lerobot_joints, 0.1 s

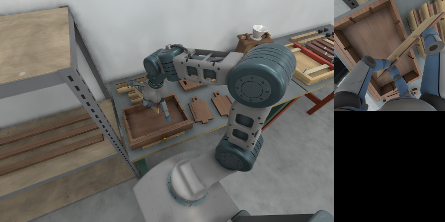R joints 94 -115 6 111 4 51 96, 417 -39 1002, 22 4 -98, 21 -98 1, 0, tips 0 -8 156, 98 0 155, 0 9 157, -109 0 151. Torso joints 586. Base. Head -30 54. Camera 3 127 1548, 51 -29 -81, -50 -86 0
{"j1.pos": 94.1, "j2.pos": -115.3, "j3.pos": 5.8, "j4.pos": 111.2, "j5.pos": 3.9, "j6.pos": 50.6, "j7.pos": 96.1, "grip.pos": 0, "thumb_x.pos": 0.0, "thumb_y.pos": -8.5, "thumb_z.pos": 156.2, "index_x.pos": 98.5, "index_y.pos": 0.0, "index_z.pos": 155.2, "middle_x.pos": 0.0, "middle_y.pos": 9.0, "middle_z.pos": 156.6, "ring_x.pos": -108.6, "ring_y.pos": 0.0, "ring_z.pos": 150.6, "t1.pos": 585.6, "forward.pos": 0.0, "left.pos": 0.0, "turn_left.pos": 0.0, "pan.pos": -30.2, "tilt.pos": 54.1}

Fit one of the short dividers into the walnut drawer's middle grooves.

{"j1.pos": 95.0, "j2.pos": -124.9, "j3.pos": 1.9, "j4.pos": 117.3, "j5.pos": 9.9, "j6.pos": 49.9, "j7.pos": 112.4, "grip.pos": 0, "thumb_x.pos": 0.0, "thumb_y.pos": 19.9, "thumb_z.pos": 134.5, "index_x.pos": 97.2, "index_y.pos": 0.0, "index_z.pos": 156.0, "middle_x.pos": 0.0, "middle_y.pos": -31.7, "middle_z.pos": 119.8, "ring_x.pos": -108.9, "ring_y.pos": 0.0, "ring_z.pos": 150.3, "t1.pos": 585.6, "forward.pos": 0.0, "left.pos": 0.0, "turn_left.pos": 0.0, "pan.pos": -30.1, "tilt.pos": 54.0}
